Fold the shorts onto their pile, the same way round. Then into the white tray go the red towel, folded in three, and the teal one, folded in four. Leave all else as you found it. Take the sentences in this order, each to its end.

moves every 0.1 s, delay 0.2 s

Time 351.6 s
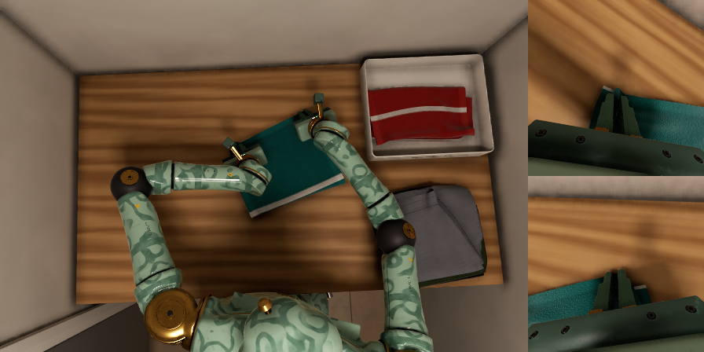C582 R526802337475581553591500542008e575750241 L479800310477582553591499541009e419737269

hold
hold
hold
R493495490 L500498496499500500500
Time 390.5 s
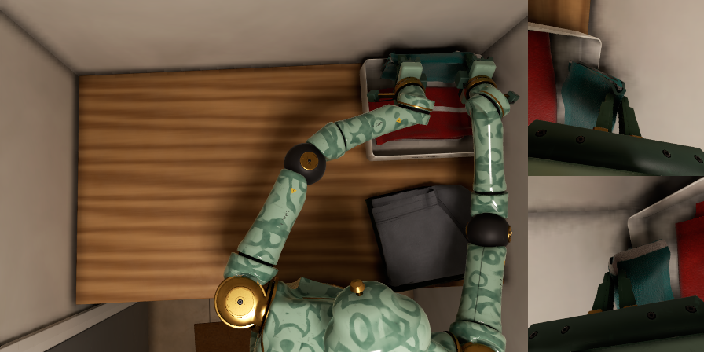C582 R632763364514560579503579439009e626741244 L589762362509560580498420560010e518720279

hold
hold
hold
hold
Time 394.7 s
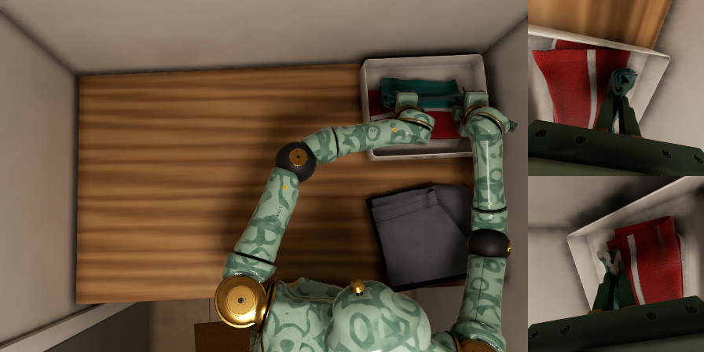C582 R633780337515584552504552414009e633755235 L590780335510585551497449586010e513725281

R498518483492499500500 L499519483492500499500
R497517483491499500500 L499518483491500499500
R496512486493500500500 L499514485492500499500
R496507490495500500500 L499510488494500500500
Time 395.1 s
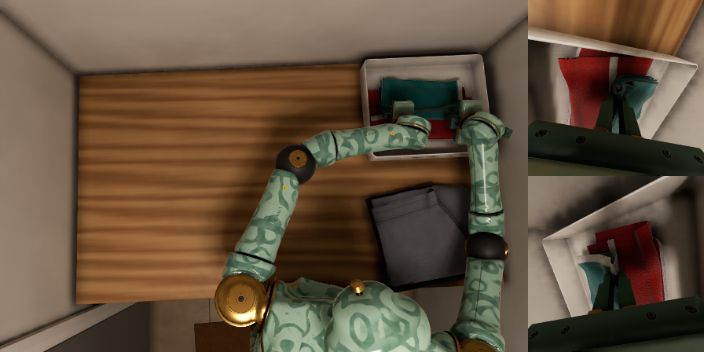C582 R634787332516589543504543410009e632757234 L590787330510589544496457590010e513729281

R496502493497499500500 L498505492
R496499495
hold
hold
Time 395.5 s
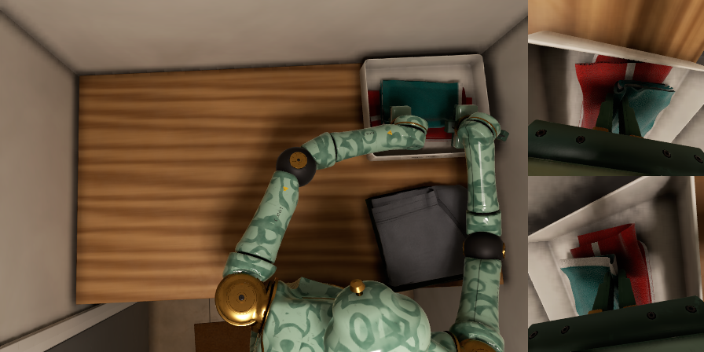C582 R633792328516592536504536407009e631757234 L590792327510593536496464593010e514731280

R498496495500500500515 L499497494499500500514
R499496492498500500536 L498496492498500500535
R498495489496500500500 L499494489497500499500
R497493488496500501505 L499493488496500499504
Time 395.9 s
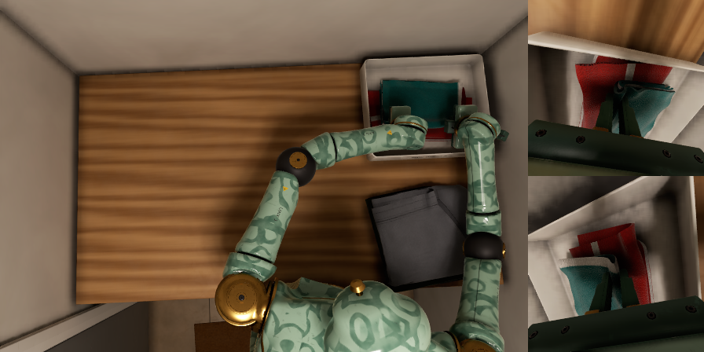C582 R634792328516592535504535406038e632757234 L590792326510593535496465594036e513731280

R497492490497500501500 L499493490496501500500
R497492493497500500503 L499492493497501500503
R497490495 L499489494
R497485495499500500505 L498485495500500500506
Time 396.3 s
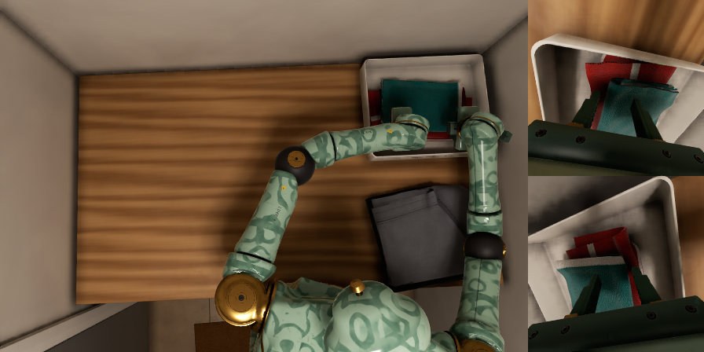C582 R634790325516594531504531405050e631757234 L590790324511595531496470595050e513730280

R498477494 L498477495e513490496
R497470494500500501505 L499469496500500500504
R495467494501500501500 L497465497501500500500
R493466495502500501505 L495466497502500500505
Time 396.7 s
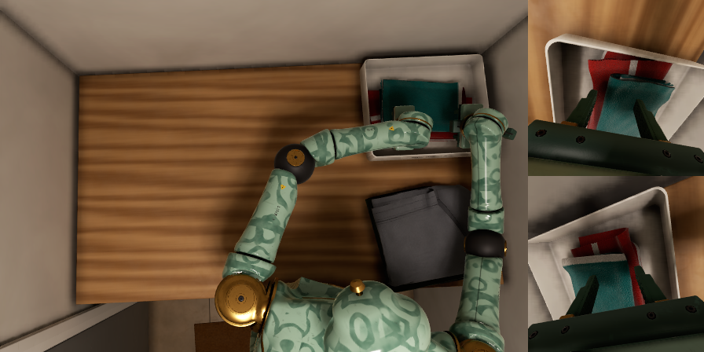C582 R634782325516594530504529404063e631753237 L590782323511595530496471595063e512724281

R491467496503500500500 L493466498503499500500
R489468496 L492467498503500500500
R490474496501499501500e495478512 L492475498502500500500
R492482496501500501500e497480510 L493482499
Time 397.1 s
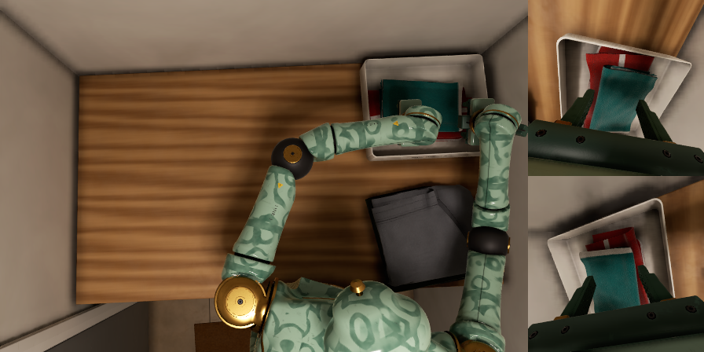C582 R632769325516593533504532405068e631750239 L589770323511594532496468595068e510718282

R495491496 L496491498501500500500
R496497495500500500503 L498496497501500500503
hold
hold
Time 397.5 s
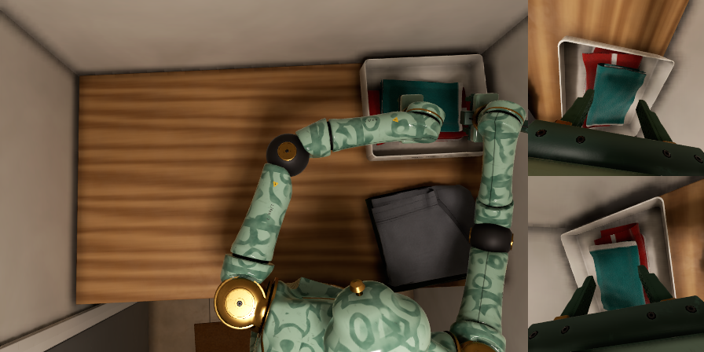C582 R630761326516593534504534406068e630746241 L587762323511593535496466594068e508714283

hold
R498500494500500501503 L499500497
R498499494500500501503
hold
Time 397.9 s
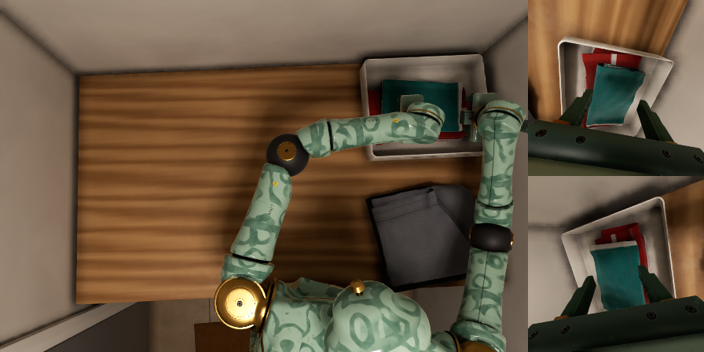C582 R630761325516592535504534406068e630746241 L587762323510593535496465594071e508714283

hold
hold
R493498493 L493498495
R489496491500500501503 L486497493500501500503
R483492488 L477494490499502500500
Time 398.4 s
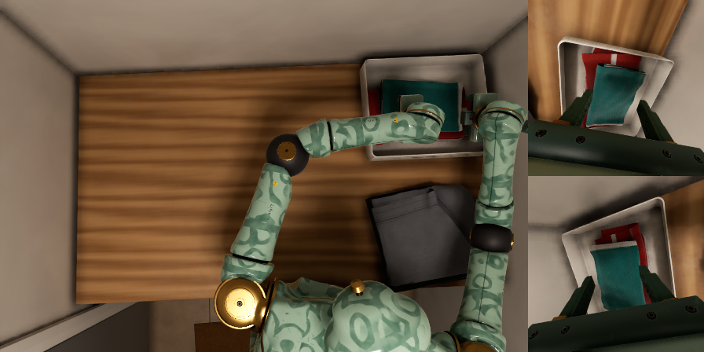C582 R630761325516592535504535406071e630746241 L587762323510593535496466594071e507714284

R478489486501500501500 L470493487499503501500
R474487484501501502500 L464491485500503501500
R473486483501501502505 L460491483500503501505
R472485482501501502500e494493505 L458490482499503501500
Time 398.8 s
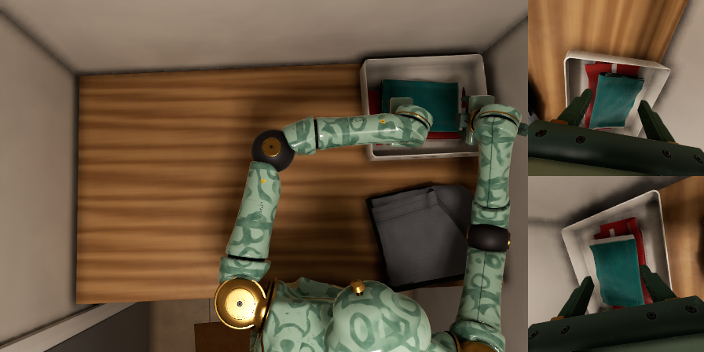C582 R623758323515592537504536407074e628748241 L576760320511593534500466594074e494712286

R472484482502500502500e501488505 L457491482499503502503
R474483483502501501500e506483505 L458491483499503502500
R475482483502501501505e506480505 L458491483499504502500
R474482484502501502500e503479506 L458490483499504502500
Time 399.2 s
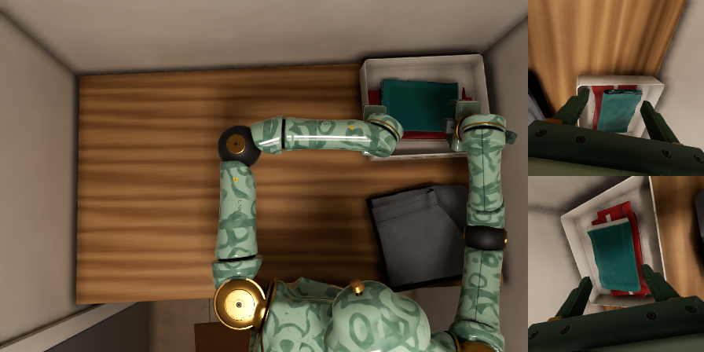C582 R614753319513591539503539408079e628746241 L561756314511594533504466594082e480710286

R473482485502500502503e501479506 L458490483499503502505
R474483486502500502500e498479507 L459491482498503502500
R474483486e497479506 L459491483499503502500
R475484487502501502500e494481507 L461491484499503501500
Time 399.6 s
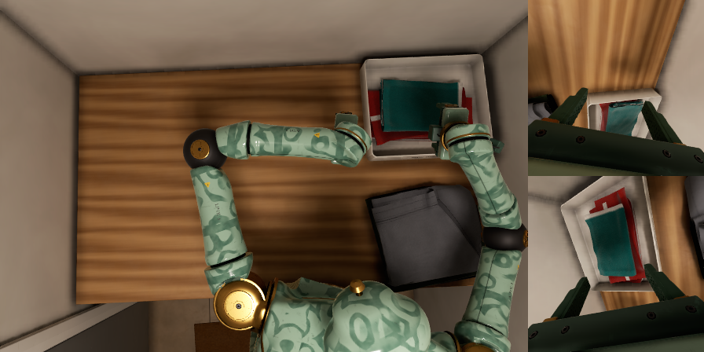C582 R603747314513590541501542409087e635736242 L544753308511594532509467594087e463708283

R478486488502501502503e492486506 L466492485499503501503
R483490491 L474493489
R488493493 L483495492499501501500
R493496495 L491498495499501501500
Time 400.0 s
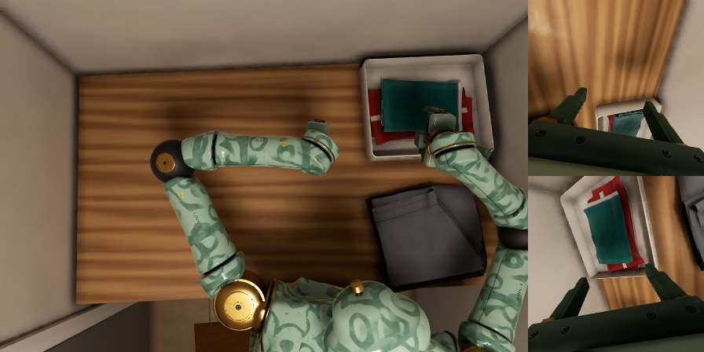C582 R593742310511589543499544410090e637725243 L527749302511595530514468594090e447707277

hold
hold
hold
hold
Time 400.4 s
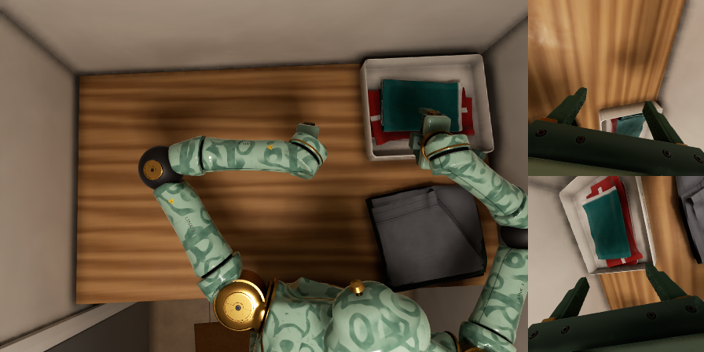C582 R590740309511589543499544410090e636722243 L523748301510595529516469594090e443707274

hold
L500499497
hold
hold
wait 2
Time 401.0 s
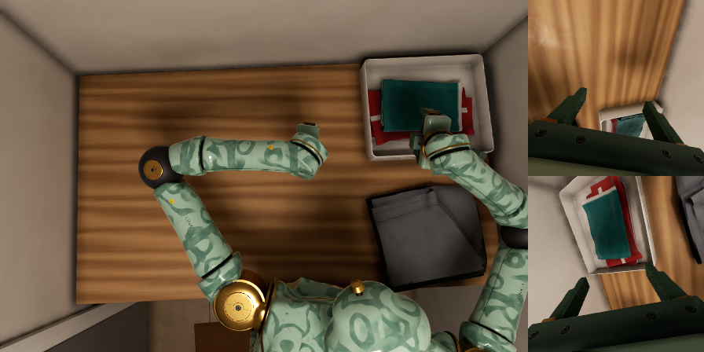C582 R590740309511589543499544410090e636722243 L523748301510595529516469594090e443707274

hold
hold
hold
hold
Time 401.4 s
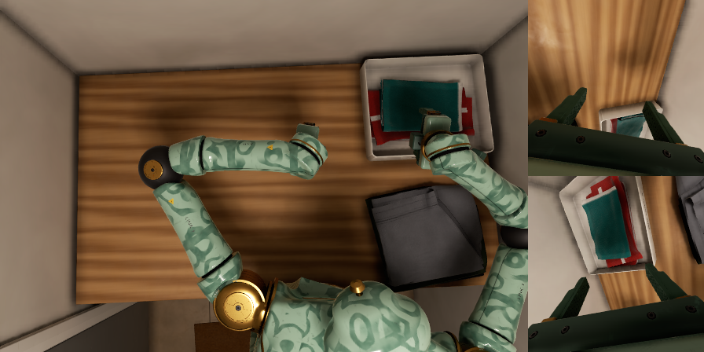C582 R590740309511589543499544410090e636722243 L523748301510595529516469594090e443707274

hold
hold
hold
hold
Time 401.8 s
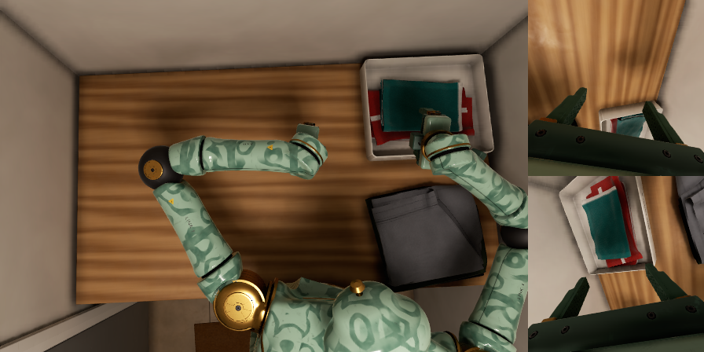C582 R590740309511589543499544410090e636722243 L523748301510595529516469594090e443707274

done
